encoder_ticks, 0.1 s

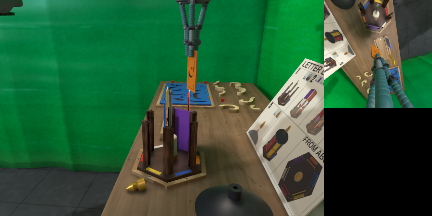R joints 26 18 53 53 -26 88 85, 553 -400 288, 0 -1 -100, -44 90 0, 9. Torso joints 891. Base. Camera -200 -404 383, 93 11 -34, 12 -99 0
2339,2248,2652,2649,1749,3053,3012,9,891,0,0,2048

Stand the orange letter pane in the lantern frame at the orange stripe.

2359,2244,2602,2748,1770,2992,2764,0,891,0,0,2048
